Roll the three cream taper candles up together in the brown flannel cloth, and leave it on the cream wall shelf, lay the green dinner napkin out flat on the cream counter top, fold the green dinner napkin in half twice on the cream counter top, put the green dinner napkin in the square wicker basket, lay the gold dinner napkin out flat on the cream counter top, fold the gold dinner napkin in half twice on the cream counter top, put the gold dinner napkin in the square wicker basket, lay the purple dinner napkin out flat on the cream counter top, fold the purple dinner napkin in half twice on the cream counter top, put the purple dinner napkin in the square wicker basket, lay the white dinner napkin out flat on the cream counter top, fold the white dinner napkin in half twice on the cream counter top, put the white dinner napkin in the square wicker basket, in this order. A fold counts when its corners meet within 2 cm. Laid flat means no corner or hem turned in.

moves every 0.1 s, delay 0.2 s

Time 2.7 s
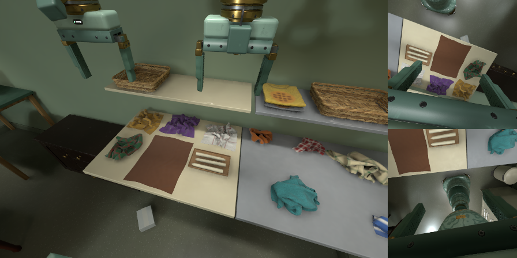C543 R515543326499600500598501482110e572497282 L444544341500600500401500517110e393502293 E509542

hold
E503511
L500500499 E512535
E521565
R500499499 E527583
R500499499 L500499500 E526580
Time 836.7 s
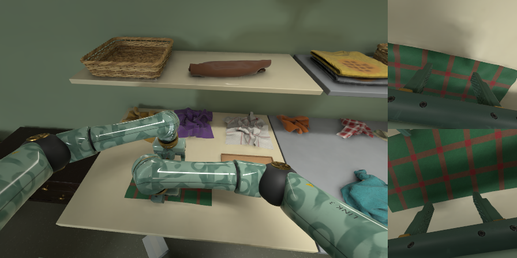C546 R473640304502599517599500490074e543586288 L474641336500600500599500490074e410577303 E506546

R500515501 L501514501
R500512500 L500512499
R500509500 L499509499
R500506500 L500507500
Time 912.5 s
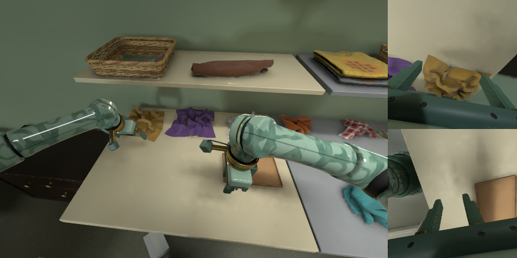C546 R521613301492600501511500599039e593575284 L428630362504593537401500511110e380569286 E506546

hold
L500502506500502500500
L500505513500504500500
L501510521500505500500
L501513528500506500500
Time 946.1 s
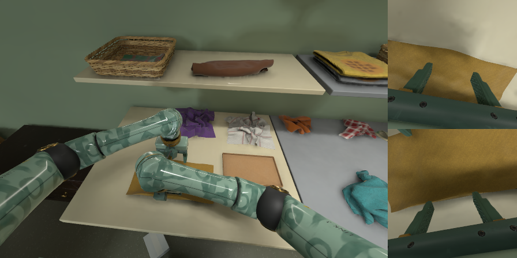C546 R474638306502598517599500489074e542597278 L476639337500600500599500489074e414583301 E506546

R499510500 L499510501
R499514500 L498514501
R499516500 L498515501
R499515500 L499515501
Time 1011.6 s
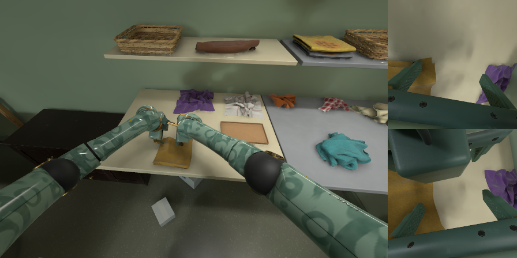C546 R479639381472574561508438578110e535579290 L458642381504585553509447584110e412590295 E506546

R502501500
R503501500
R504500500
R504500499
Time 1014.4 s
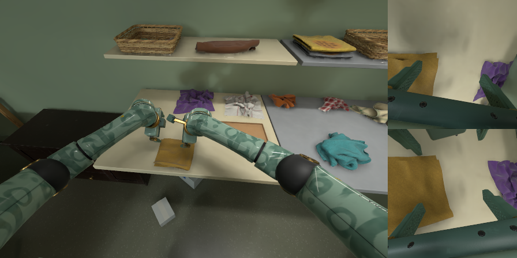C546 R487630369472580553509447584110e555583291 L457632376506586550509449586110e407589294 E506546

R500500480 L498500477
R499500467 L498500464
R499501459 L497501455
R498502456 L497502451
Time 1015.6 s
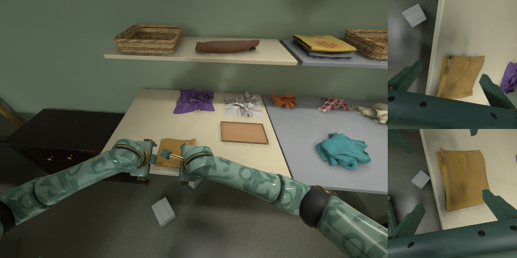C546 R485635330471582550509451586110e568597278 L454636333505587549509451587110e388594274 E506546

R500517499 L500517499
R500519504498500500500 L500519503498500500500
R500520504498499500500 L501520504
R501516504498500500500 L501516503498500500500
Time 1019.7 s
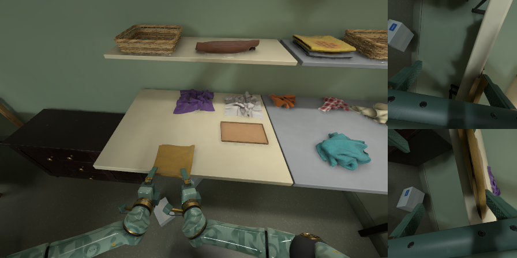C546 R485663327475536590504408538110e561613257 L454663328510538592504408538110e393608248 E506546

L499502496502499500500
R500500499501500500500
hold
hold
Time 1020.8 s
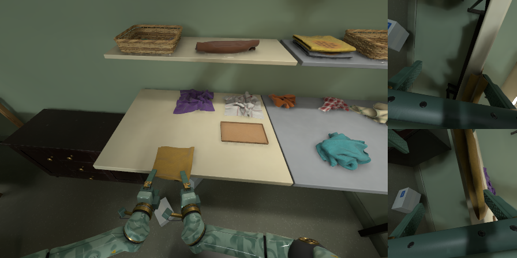C546 R485663325475532591504406534110e560615254 L454663326510533594503406533110e394609246 E506546

R500498498 L499498498
R500496499 L500496499
R500493500e503498504 L500494500
R500492500500500500489 L500492500500500500490
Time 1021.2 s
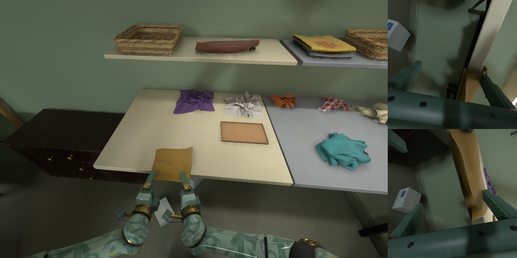C546 R485662324475532591504406534110e561615254 L454663325510534593503406534110e393609245 E506546

R500493501 L500492501
R501493502500500499490 L500493502500500500479
R501493504 L500493504
R501494505500500500489 L501493506500500500489
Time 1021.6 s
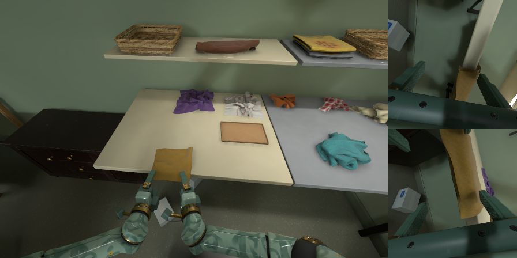C546 R485659324475532591504406534089e562614255 L454660325510534593503406534089e392608245 E506546

R500494506 L501493507
R500494506500500500489 L501493507501500500489
R500494506 L500493507
R501494505500500500489 L500494507500500500489
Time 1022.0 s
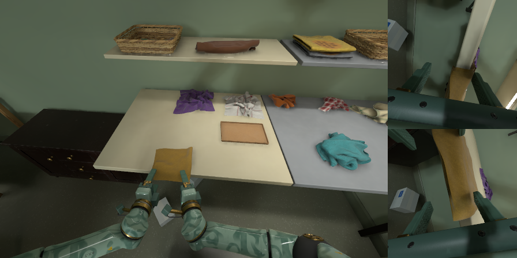C546 R485657326475532591503406534067e563614256 L454657328510534593503406534067e392607246 E506546

R501494504 L500494505
R501494503500500500491 L501494503500500500491
R500494501 L501494501
R500494499501500500490 L500494499500500500490e496497503
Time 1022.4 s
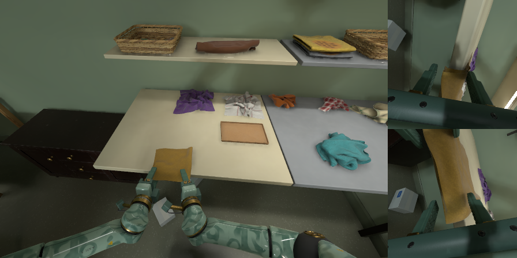C546 R485654328475533591503406534047e563613257 L454655330510534594503406534047e391607247 E506546

R500494498 L499495498
R499494497500500500490 L500495498500500500491
R499494497500500500491 L500494495
R500495497500500500490 L499494493500500500490
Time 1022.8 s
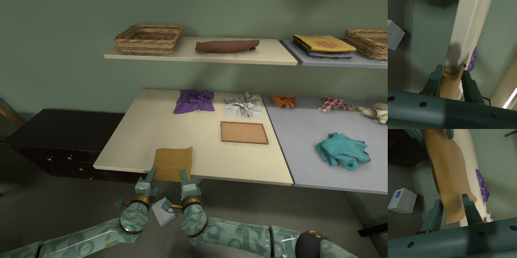C546 R485652328475532591503406534027e564613257 L454652330510534594503406534028e390606248 E506546

R500495497 L499494493
R500495498500500500485 L500495494500500500492
R500496498500500500493 L500496496
R500497498 L500497498500500500495
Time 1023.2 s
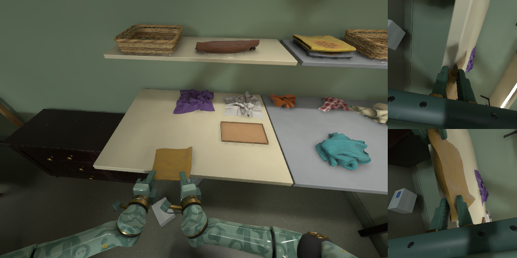C546 R485650327475532591503406534013e565613257 L454650327510534593503406534013e389605247 E506546

R500498498500500500497 L500498498
L500499498501500500496
R500499499500500500503 L500499499
L500499500500500500500
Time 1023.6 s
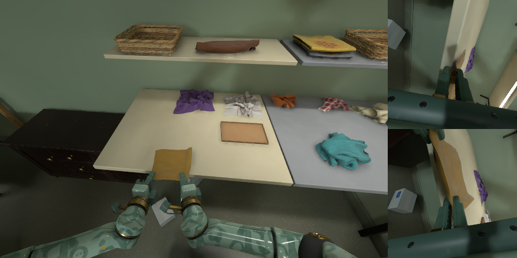C546 R485648326475532591503406534006e565613257 L454649326510534593503406534012e388605246 E506546

hold
hold
R500500500500500500511 L500500500500500500510
R500501500500500500529 L500501500500500500524
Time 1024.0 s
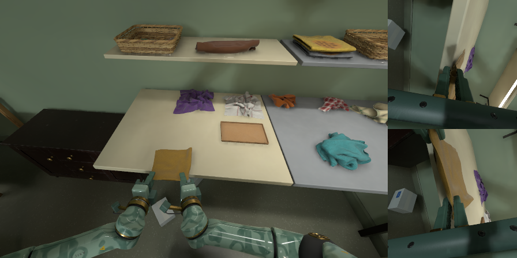C546 R485648326475532591503406534007e566613256 L454649326510534594503406534012e388605246 E506546

R501501501 L500501501
R501502501500500500515 L501502502500500500515
R501504501 L501503502
R500505501500500501515 L500505501500500501515
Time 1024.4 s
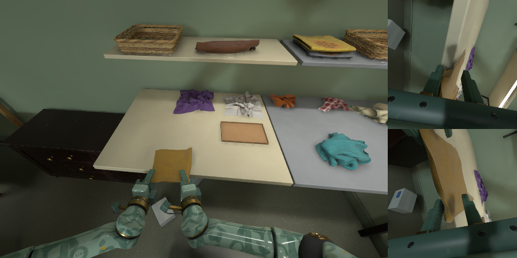C546 R485649327475532591503406534050e566613256 L454649327510534594503406534049e388605246 E506546

R500504501 L500505501
R500504501 L500504501
L500502501
hold
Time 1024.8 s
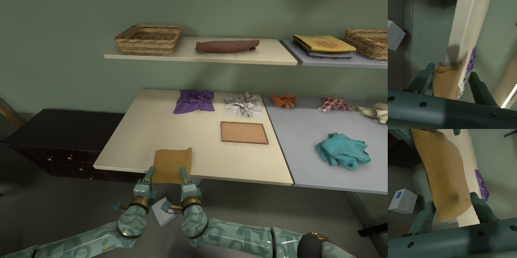C546 R485651327475532591504406534066e565613257 L454651327510534594504406534066e389606246 E506546

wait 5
L500499500
hold
hold
L500500500
R500500499500500500509 L500500500500500500510
R500502499 L500502500499500500500
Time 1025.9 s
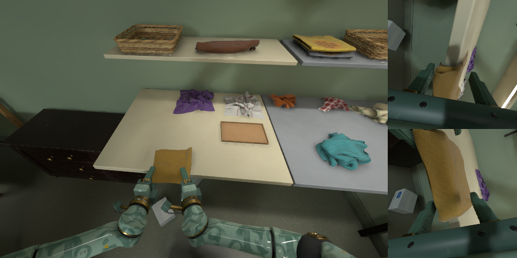C546 R485651327475532591504406534066e565613257 L454651328510534594504406534066e389606246 E506546

R500505499498500500510 L500505500498500500510
R500508499497500500500 L500509500497500500500
R500511499497500500510 L500511500496500500509
R500512498497500500500 L501512500496500500500
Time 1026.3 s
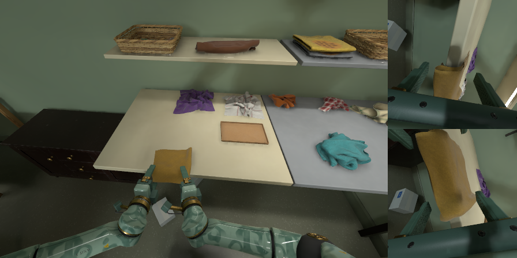C546 R485652327475533591504406535085e565613256 L454653328510535593504406535086e389606247 E506546

R499511498496500500507 L501512500497500500508
R499510499496500500500 L500510499497500500500
R500508500497500500508 L500509499497500500507
R500507499498500500500 L500508499497500500500
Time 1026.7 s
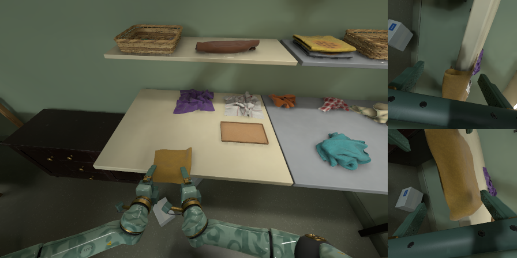C546 R485657326475538589504408540102e564614256 L454658328510540591504408540103e391607247 E506546

R500507499498500500500 L500507499
R500506499 L500506500
R500505500 L500504500
L500502500
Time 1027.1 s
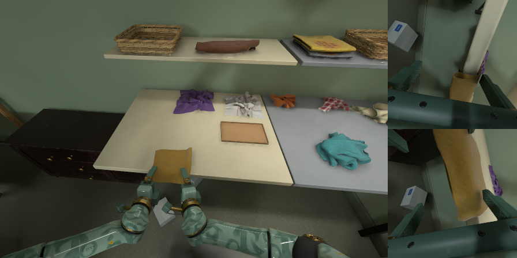C546 R485661326475541588504410543110e563614256 L454661328509543590504410543110e392607247 E506546

hold
L500501500499500501500
hold
hold
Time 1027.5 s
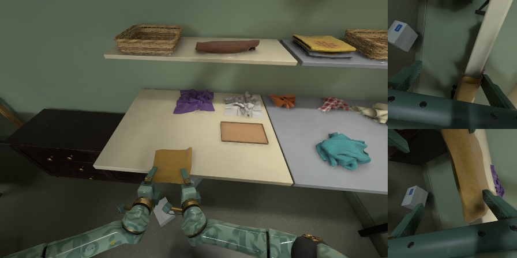C546 R485662326475541588504410543110e562614256 L454662328509543590504410543110e392608248 E506546

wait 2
R500500501
R500500502 L500501502
R500501503 L500501504
R501501504 L501501506
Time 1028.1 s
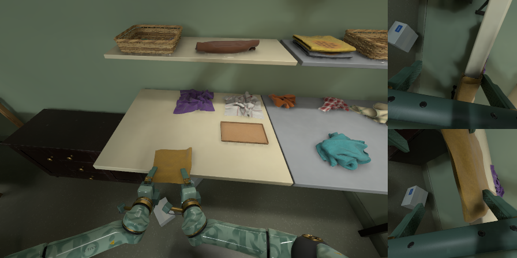C546 R485662327475541588504410543110e562614256 L454662328509543590505410543110e392608248 E506546

R501501505 L501501507
R501501506 L501501507
R500501506 L500501507
R500501505 L500501506
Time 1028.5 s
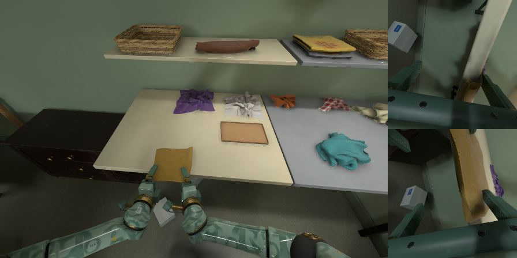C546 R485662328475541588504410543110e562613257 L454662331509543590505410543110e393608249 E506546

R500501503 L501501505
R500501502 L501501504
R500501502
hold
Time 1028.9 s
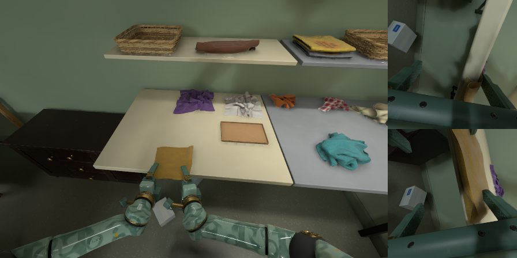C546 R486662330475541588504410543110e561613258 L455662333509543590505410543110e394608250 E506546

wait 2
R500501499 L499501499
L499501498500500500500
R500501497500500501500e500499502 L499501496
R500501495 L499501494500500500500
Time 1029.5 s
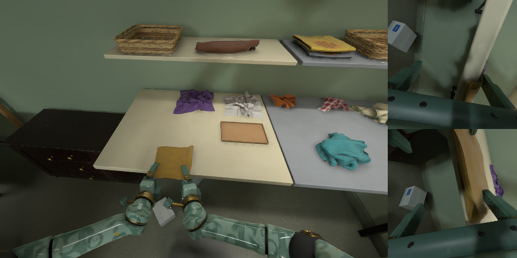C546 R486662330475540588504410543110e561613258 L455662333509543590505410543110e394608251 E506546

R499501495501500500500 L499501493501500500500
R499502494 L499501493
R499501494500500500500 L499501493e497499499
R499501494500500500500 L499501493501500500500
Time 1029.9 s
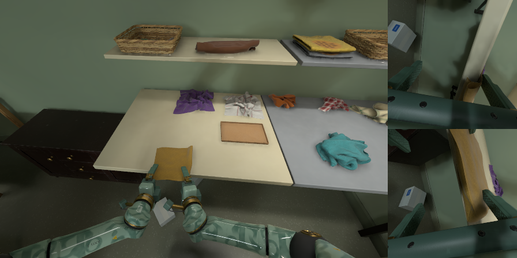C546 R485662329475539589505409541110e562613258 L454663331509542590504409542110e393608249 E506546

L500501495
R500501497500500500500 L500501496
hold
R500501498500500500500
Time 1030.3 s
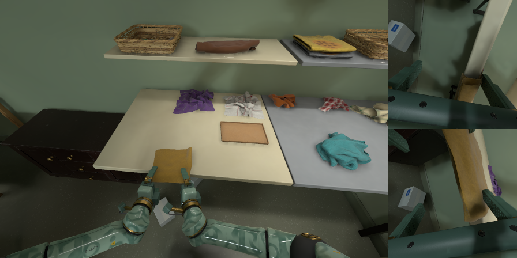C546 R485662327475538589504409540110e562614256 L454662329509540591504409540110e393608248 E506546

hold
hold
hold
hold
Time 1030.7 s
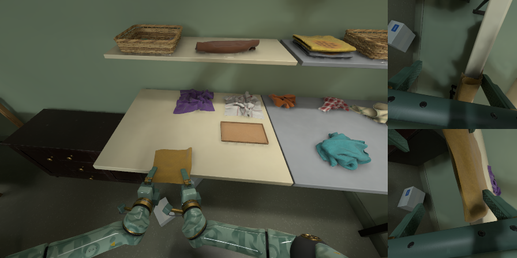C546 R485662327475538589504408540110e562614256 L454663328509540591504409540110e393608248 E506546

L500498499500500500500
L500495500501500500500
L501492501502500500500
L501491502503500500491
L500491503504500499500
L500493504505500499491
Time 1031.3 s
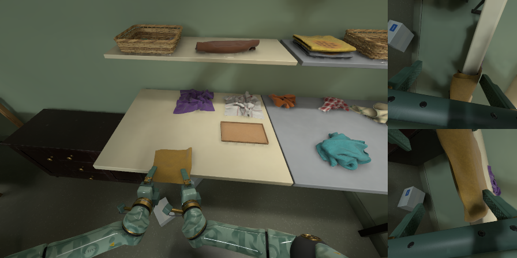C546 R485662327475537589504408540110e562614256 L454661328509539592504408539110e392608247 E506546

L500494505506500500500
L501494506506500500491
L501494507506500499500
L501494507506500499490
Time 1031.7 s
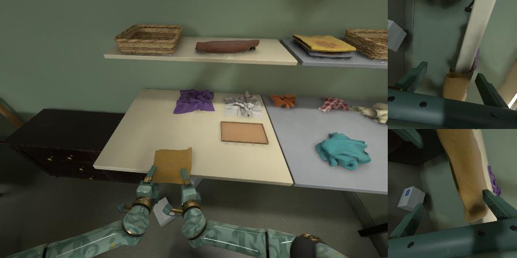C546 R485662327475538589504408540110e562614256 L454658330510532594504405532092e393608247 E506546

L501495506506500499500
L501495505506500500491
L500495504506500500500
L500495503504500500495
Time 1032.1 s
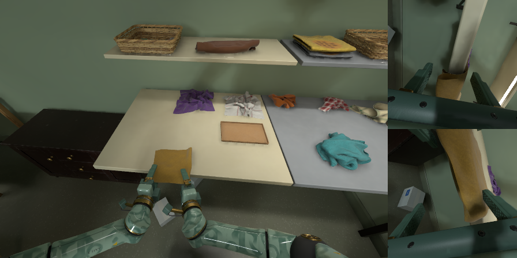C546 R485662327475538589504408540110e562614256 L455655333510524597502403524073e394609248 E506546

L500496501502500500500
L500496499501500500495
L499496498
L499497498
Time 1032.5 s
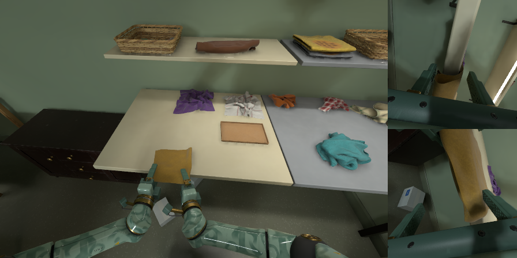C546 R485662327475538589504408540110e562614256 L455653334510518598502402517059e395609248 E506546

L500498496
L500499493
L499499492
L499500491500500500495
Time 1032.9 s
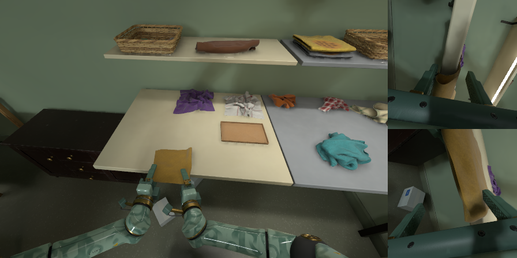C546 R485662327475537589504408540110e562614256 L455652333510517598502402517054e394609247 E506546

L499500492
L499499493499500500497
L499498494
L500498495499500500493
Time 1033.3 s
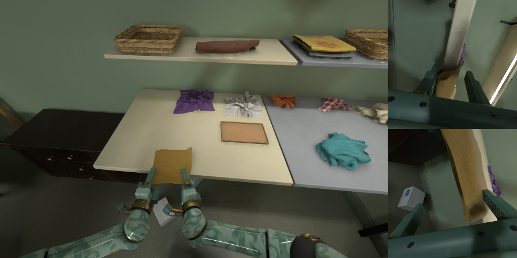C546 R485662327475537589504408540110e562614256 L454652330510518598502402517049e393608245 E506546

L500497495498500500500
L500496495498500500494
L500496495498500500500
L500496496498500500493
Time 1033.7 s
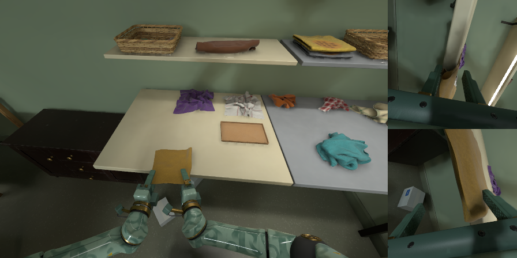C546 R485662327475537589504408540110e562614256 L454651327510520597502402520039e392608244 E506546

L500495497498500500500
L500495497497500500493
L500495498
L499496498498500501500e496497503
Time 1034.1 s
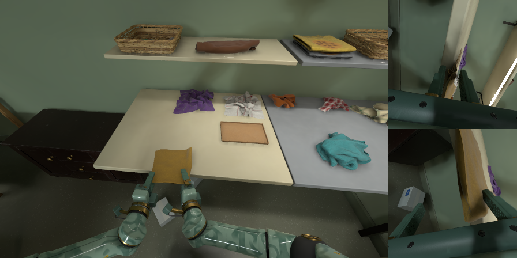C546 R485662327475537589504408540110e562614256 L454649326510523597502403523026e390607243 E506546

hold
L500500500
hold
hold
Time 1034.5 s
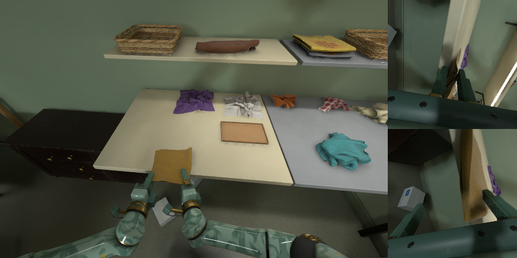C546 R485662327475537589504408540110e562614256 L454648325510526596503403526019e388605243 E506546

L500499501504500499497
L500498502507500499504
L500498501509500499508
L500498501510500499497
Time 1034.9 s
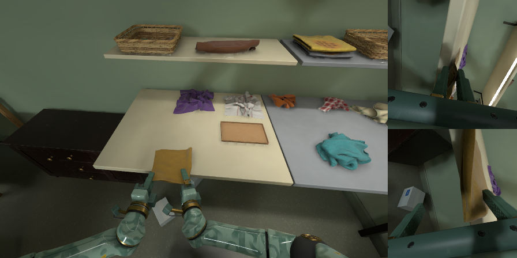C546 R485662327475538589504408540110e562614256 L454648325510522597502403522013e389606243 E506546

L500498501509500499500
L500498500507500500496
L500499499506500500500
L501499499505500499500
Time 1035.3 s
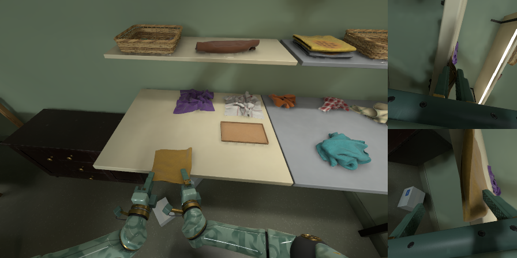C546 R485662327475538589504408540110e562614256 L454647326511509599501400509013e391608243 E506546

hold
L500500500
L499500499
hold
